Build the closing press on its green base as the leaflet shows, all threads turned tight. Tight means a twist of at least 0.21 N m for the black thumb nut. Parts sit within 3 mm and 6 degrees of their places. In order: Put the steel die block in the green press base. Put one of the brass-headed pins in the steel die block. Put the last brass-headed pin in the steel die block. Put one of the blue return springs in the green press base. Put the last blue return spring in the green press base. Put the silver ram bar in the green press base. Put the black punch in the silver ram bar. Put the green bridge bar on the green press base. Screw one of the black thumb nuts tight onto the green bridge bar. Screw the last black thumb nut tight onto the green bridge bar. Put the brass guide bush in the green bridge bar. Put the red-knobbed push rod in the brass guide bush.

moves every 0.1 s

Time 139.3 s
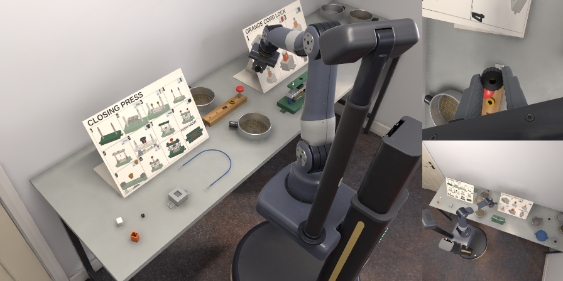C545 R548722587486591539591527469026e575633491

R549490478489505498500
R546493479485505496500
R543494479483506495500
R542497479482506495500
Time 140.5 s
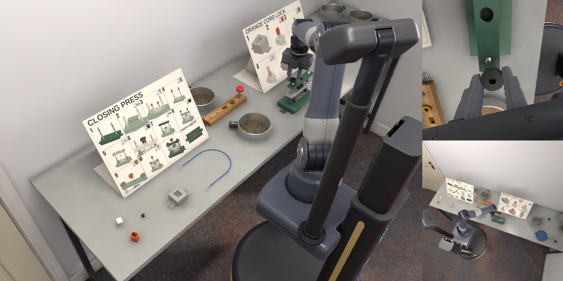C545 R580725571499600501587501450026e582633493

R500500500
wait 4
R499500500
hold
hold
hold
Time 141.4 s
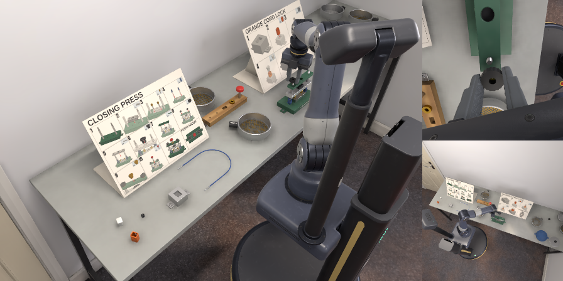C545 R580725571499600501587501450026e582633493

R504502504
R506504509
R505504508
R503503504
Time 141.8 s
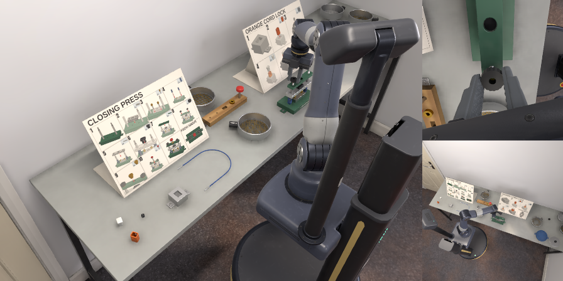C545 R582727574499600500587501450026e583634496

R502503501
R501504500
R500505500
R500505499
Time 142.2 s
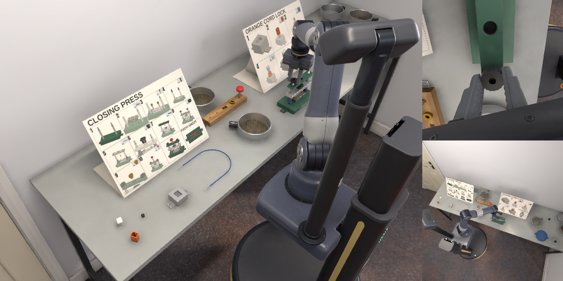C545 R582728574499600501587501450026e583634497

hold
hold
hold
R501500499500522500500
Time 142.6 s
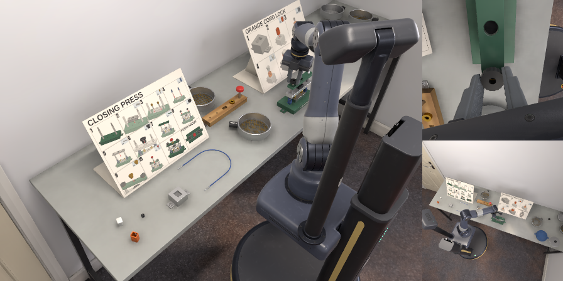C545 R582729574499600501587501450026e583634497

R501500499500544500500
R501500499500552500500
R501500499500553500500
R501500499500553501500
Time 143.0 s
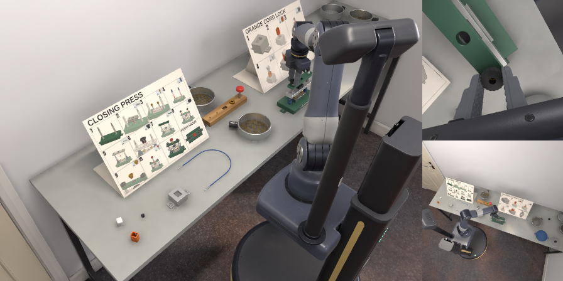C545 R582729574500600501533501405026e583634497

R502500499500553501500
R502500499500553500500
R502500499500553500500
R502500498500552500500
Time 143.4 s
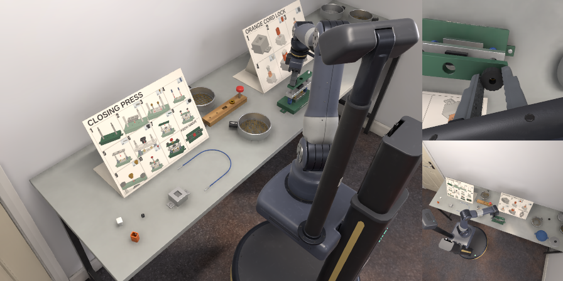C545 R582729575499600501456500410026e583634497

R501501498500553500500
R501501498500553500500
R501501498500553500500
R501501498500553500500
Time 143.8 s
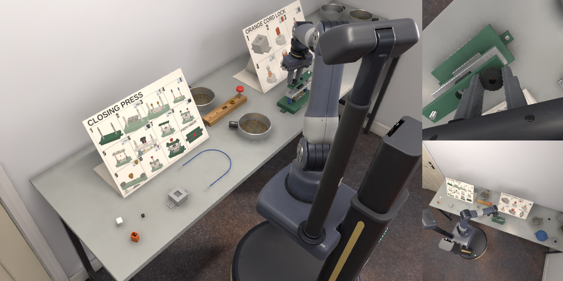C545 R582729575499600501405500468026e583634497

R501501498500554501500
R501501498500553501500
R501501498499553501500
R501501498499552501500
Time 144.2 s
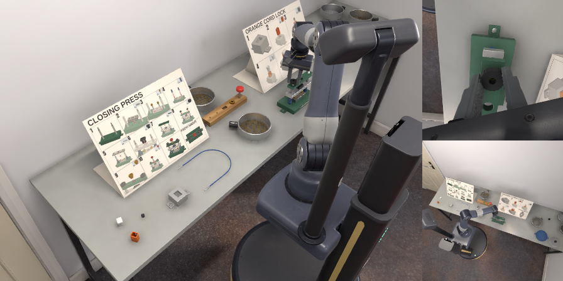C545 R582729575500600501411499545026e583634497

R501501498500553501500
R500501498500553501500
R500501498500553501500
R500501498500552501500
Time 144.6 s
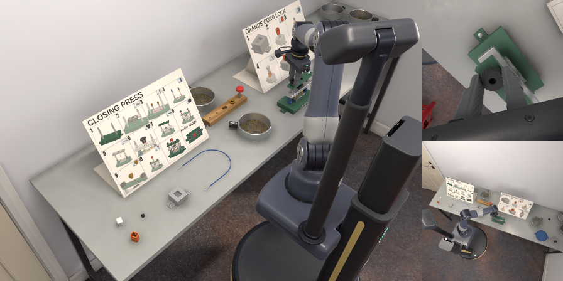C545 R582729574500600501470499595026e583634497

R500501499500553501500
R500501499500553501500
R500501499500553501500
R500501499500552501500
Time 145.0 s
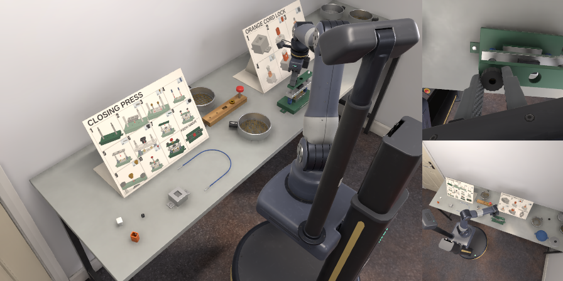C545 R582729574499600501547499588026e583634497

R500501499500553501500
R500501499500553500500
R501501499500549500500
R501501499500530500500
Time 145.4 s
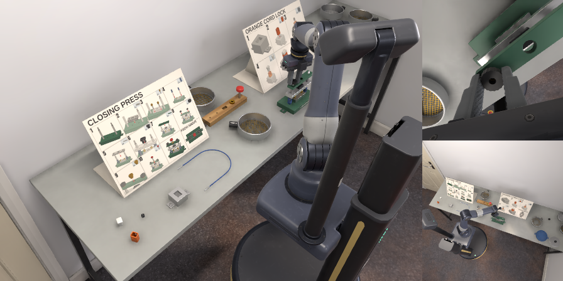C545 R582729574499600501595500530026e583634497

R501500499500511500500
hold
hold
R501501499500500500510
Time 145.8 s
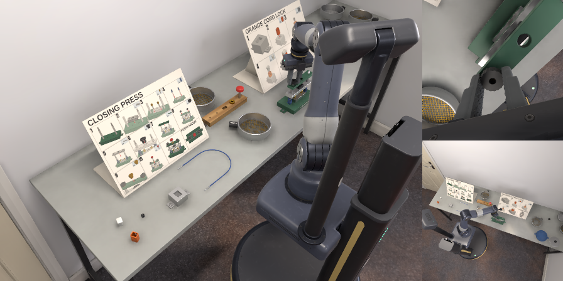C545 R582729574499600501598500521026e583634497

R501501499500500500509
hold
R500499500
R500499500500496500500
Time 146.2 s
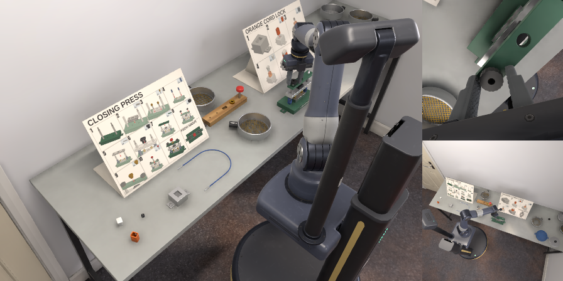C545 R582730574499600501598500521035e583634497

R500499500500477500500
R500499500500456500500
R500499500500447500500
R500500499500446500500
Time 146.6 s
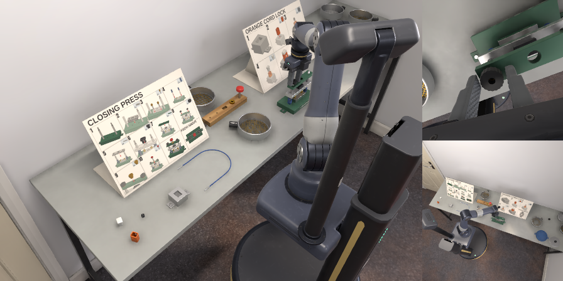C545 R582729574499600501572500569035e583634497

R500500499500445500500
R500500500500444500500
R500499500500444499500
R500499499500445499500
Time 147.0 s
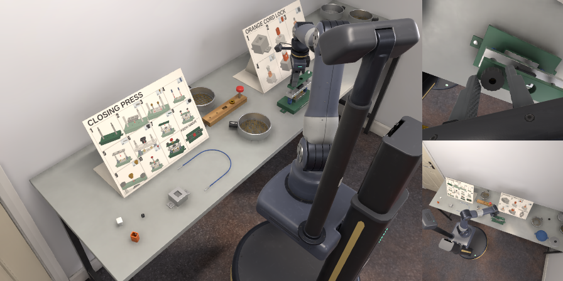C545 R582729574499600501497499600035e583634497

R500500499500445500500
R500500500500446500500
R500500500500445500500
R500499500500444500500
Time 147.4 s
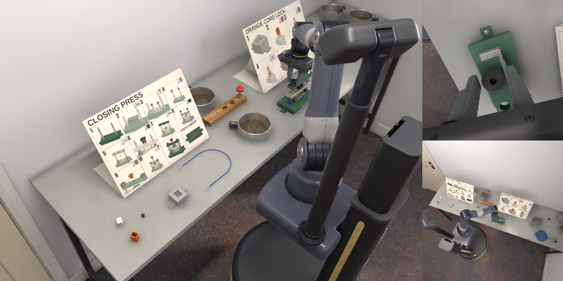C545 R582729574499600501424499565035e583634497

R500499499500444500500
R500500499500446500500
R500500500500445500500
R500500500500445499500
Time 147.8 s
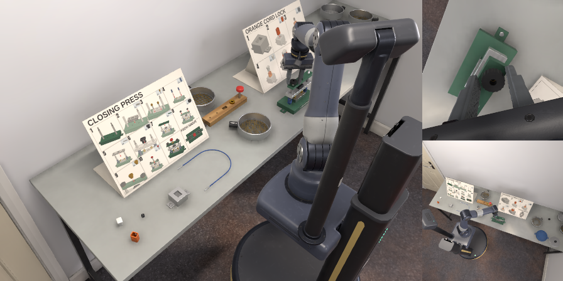C545 R582729574499600501401499486035e583634497

R500499499500446499500
R500499499500444500500
R501500500500444500500
R501500500500444500500
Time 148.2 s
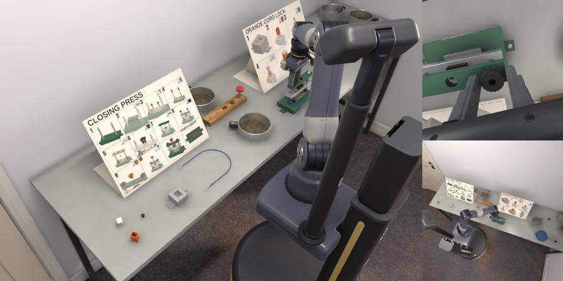C545 R582729574499600501444500417035e583634497

R500499500500445500500
R500499499501446500500
R500500499501445500500
R500500500500445499500
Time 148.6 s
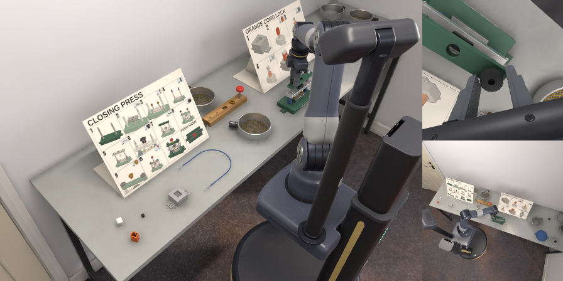C545 R582729574499600501522501403035e583634497

R500500500500444499500
R500499500500445500500
R500499499500445500500
R500500499500449500500
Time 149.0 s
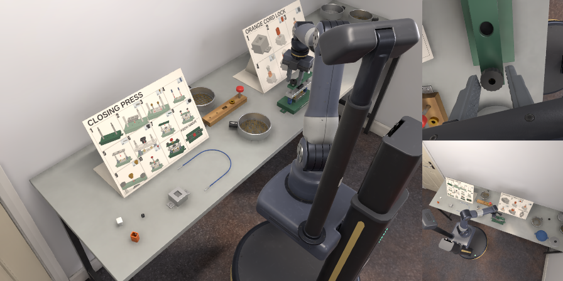C545 R582729574499600501588501452035e583634497

R500500500500468500500
R500499500500488500500
hold
R500500499500500500491
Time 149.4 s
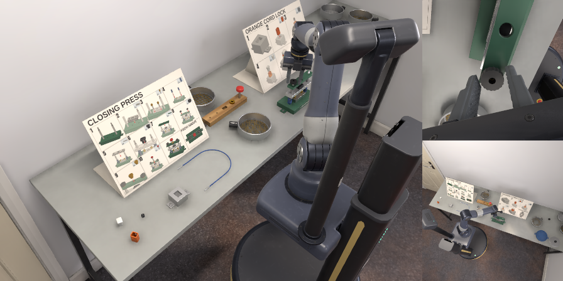C545 R582729574499600501598501479035e583634497

hold
hold
R501499500500501500491
hold
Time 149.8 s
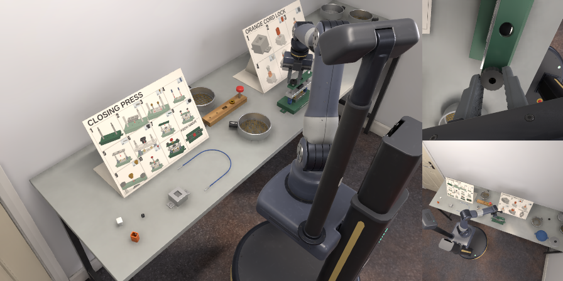C545 R582729574499600500598501479027e583634497

hold
R501499500501504500500
R501499500501523500500
R501500500500544500500
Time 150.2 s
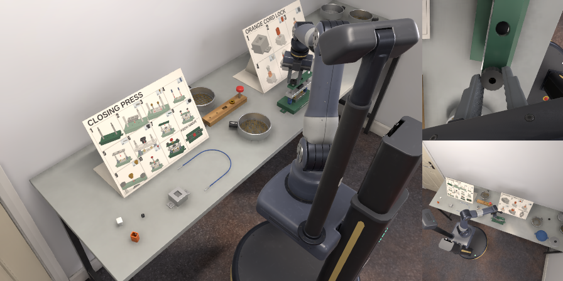C545 R582729574499600501593501464027e583634497

R501500500500553500500
R501500500500556500500
R501500500500556500500
R501500499500555500500
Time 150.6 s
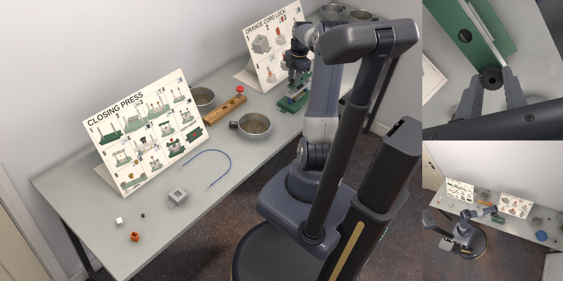C545 R582729574499600501538501407027e583634497

R502500499500555501500
R502500499500556501500
R502500499500557500500
R502500499500556500500
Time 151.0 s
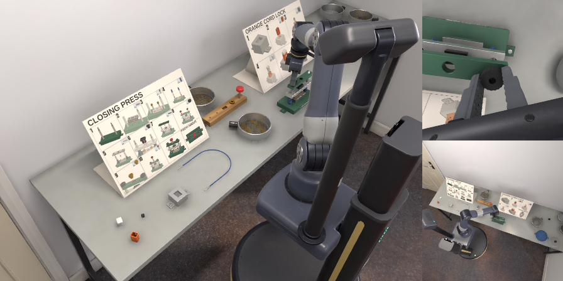C545 R582729575499600501457500410027e583634497

R502500499500556500500
R501500498500556500500
R501500498499556500500
R501500498499556500500
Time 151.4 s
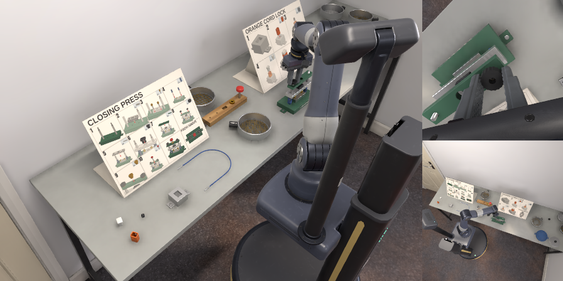C545 R582729575499600501404500471027e583634497

R501500498500555500500
R501500498500556501500
R501500498499556501500
R501500498499556501500
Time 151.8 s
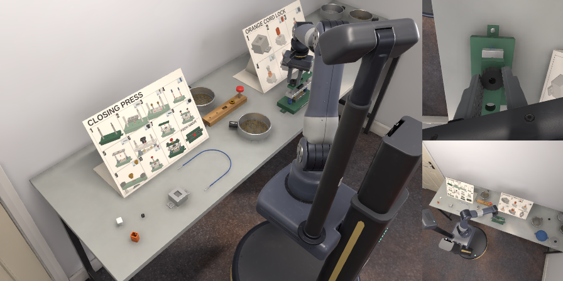C545 R582729575499600501414499552026e583634497

R500500498500556501500
R500500498500555500500
R500500498500555501500
R500500499500557501500
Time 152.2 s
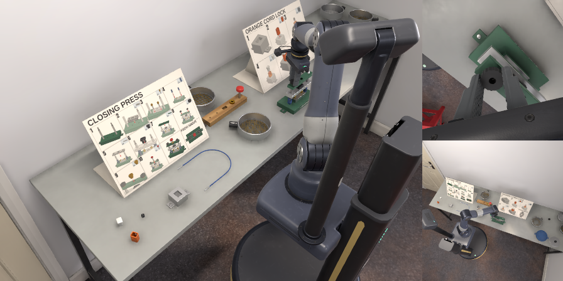C545 R582729575499600501481499598026e583634497

R500500499500556501500
R500500499500555500500
R500500499500555500500
R500500499500555500500
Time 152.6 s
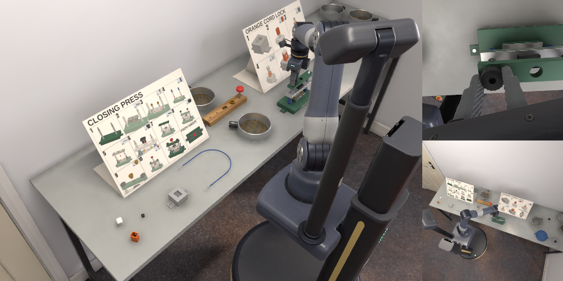C545 R582730574499600501560500580026e583634497

R500500499500555501500
R500500499500551501500
R500500500500532500500
R500500500500511500500
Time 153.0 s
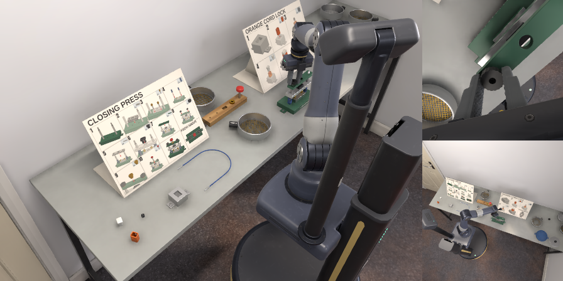C545 R582730574499600501597500523026e583634497

hold
hold
R501500500500500500510
R501500500500500500508
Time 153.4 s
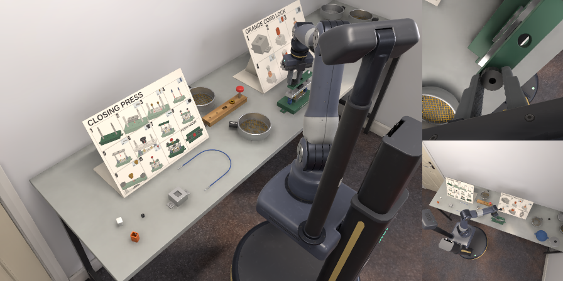C545 R582730574499600501598500522026e583634497

hold
hold
R500499499500496500500
R500499499500477500500
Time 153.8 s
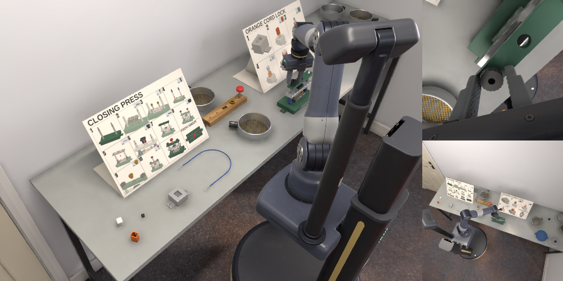C545 R582730574499600501597500524034e583634497

R500499500500456500500
R500500500500447500500
R500500499500445500500
R500500499500445500500
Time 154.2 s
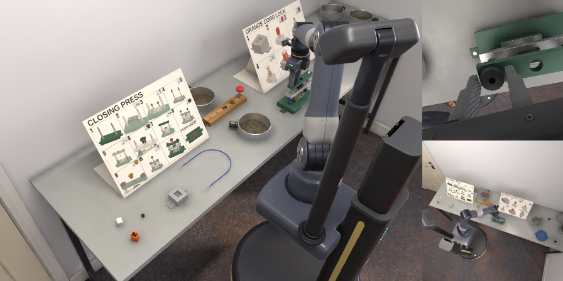C545 R582730574499600501556500583034e583634497

R500499500500445500500
R500500500500445499500
R500500500500444499500
R500500499500445500500
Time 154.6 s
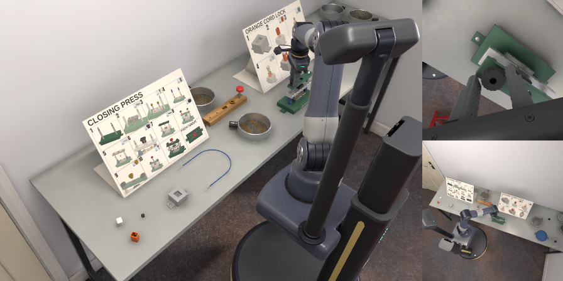C545 R582730574500600501476499597034e583634497

R500499499500445500500
R500499500500445500500
R500500500500444500500
R500500500500444500500
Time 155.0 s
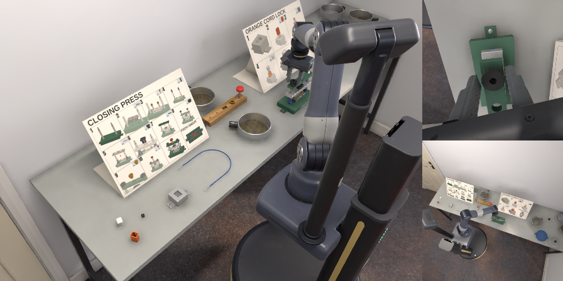C545 R582730574499600501412499547034e583634497

R500500499500445500500
R500499499500445500500
R500499500500445500500
R500500500500445500500
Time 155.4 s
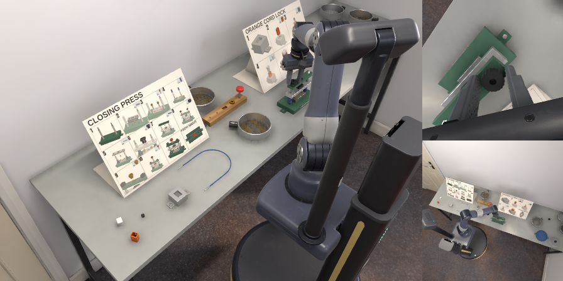C545 R582729574499600501406499466034e583634497

R501500499500445499500
R501500499501444499500
R500500500501444500500
R500499500500446500500
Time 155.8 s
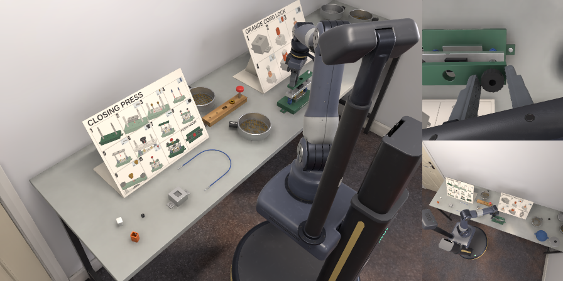C545 R582730574499600501462501408034e583634497

R500499500500445500500
R500500500500445499500
R500500500500445499500
R500500499500444500500
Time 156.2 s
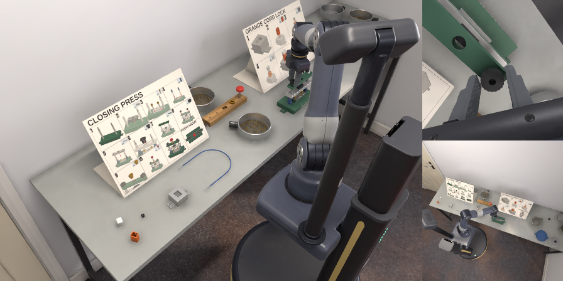C545 R582730574500600501542501409034e583634497

R500500499500444500500
R500499500500445500500
R500499500500449500500
R500500499500468500500
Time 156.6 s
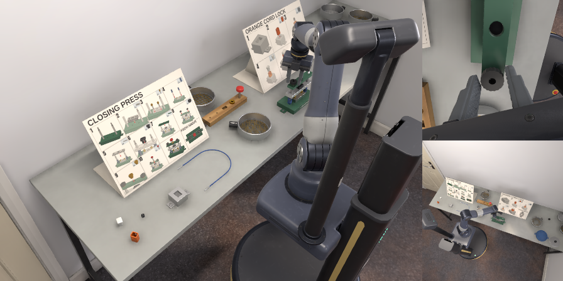C545 R582729574499600500595501468034e583634497

R500500499501488500500
hold
R500499500500500500491
hold
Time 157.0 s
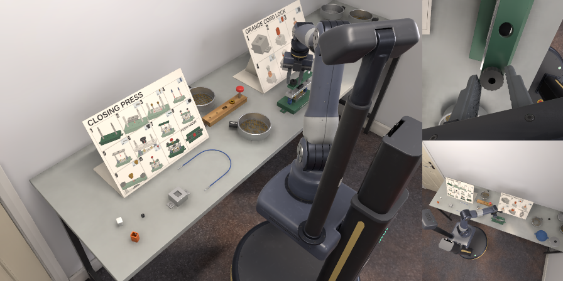C545 R582729574499600501598501479029e583634497

R500500500500501500491
hold
R501500500500504500500
R501500500500523500491
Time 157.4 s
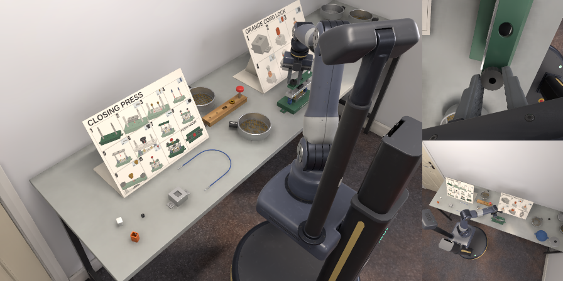C545 R582729574499600501597501476027e583634497

R501500500500544500500
R501500500500553500500
R501500500500555500500
R501500499500556501500
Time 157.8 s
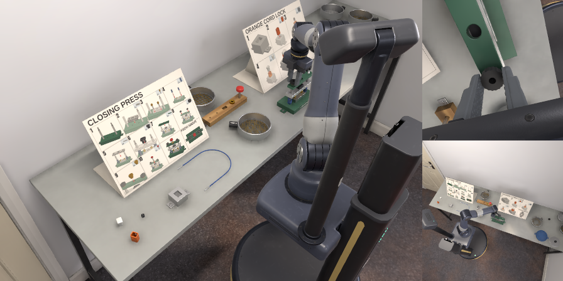C545 R582730574499600501556501417027e583634497

R501500499500556501500
R501500499500557500500
R501500499500556500500
R501500499500555500500
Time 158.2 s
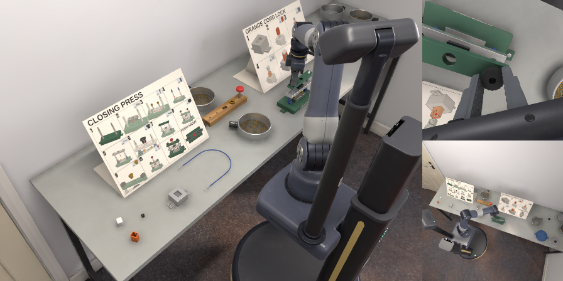C545 R582730575499600501477501403027e583634497

R501500499500556500500
R501500499500555500500
R501500499500556501500
R501500498500557501500
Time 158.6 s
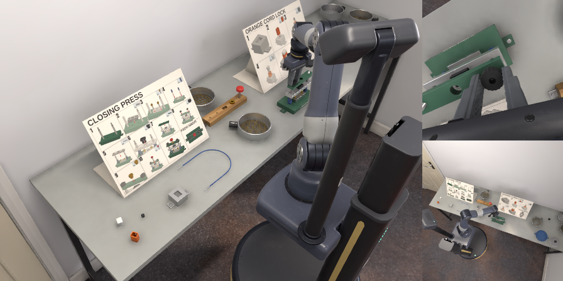C545 R582730575499600501412500452027e583634497

R501500498500556500500
R501500498499555500500
R501500498500555501500
R501500498500556501500
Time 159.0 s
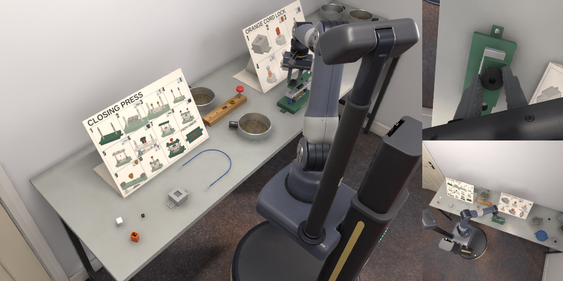C545 R582730575500600501406499533027e583634497

R501500498499556501500
R500500498499556501500
R500500498500555501500
R500500499500556501500
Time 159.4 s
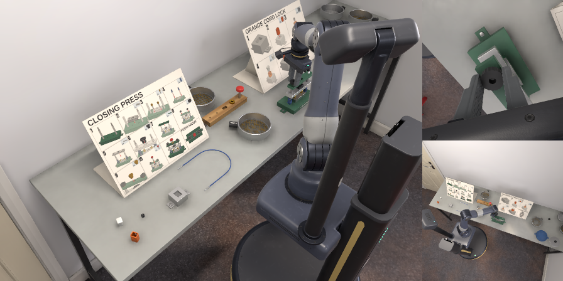C545 R582730575499600501461499592027e583634497

R500500499500556501500
R500500499500555500500
R500500499500555500500
R500500499500555500500
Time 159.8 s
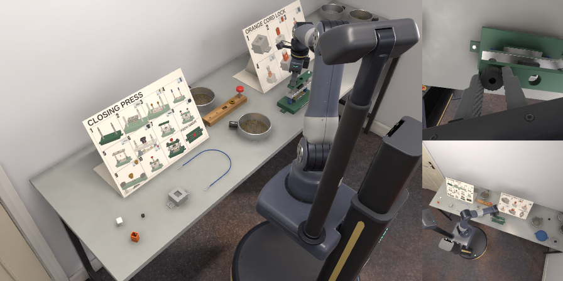C545 R582730574499600501543500590027e583634497

R500500499500555501500
R500500499500555501500
R500500499500552500500
R500500499500533500500
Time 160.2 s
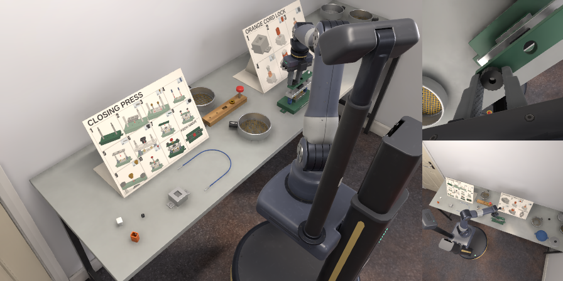C545 R582730574499600501595500531027e583634497

hold
hold
R501500500500500500500
R501500500500500500510
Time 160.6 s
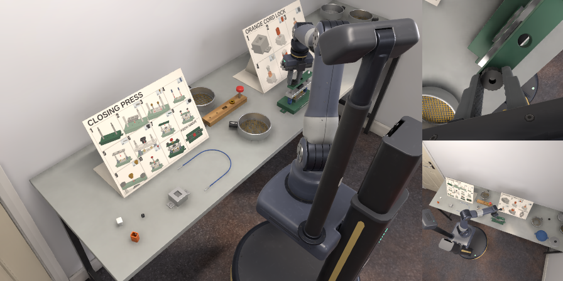C545 R582730574499600501598500522027e583634497

R501500500500500500508
hold
hold
R500500499500496500500
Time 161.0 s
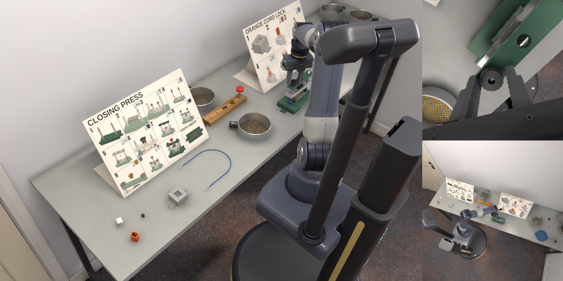C545 R582730574499600501597500522035e583634497

R500500499500477500500
R500499500500457500500
R500499500500447500500
R500500500500445500500
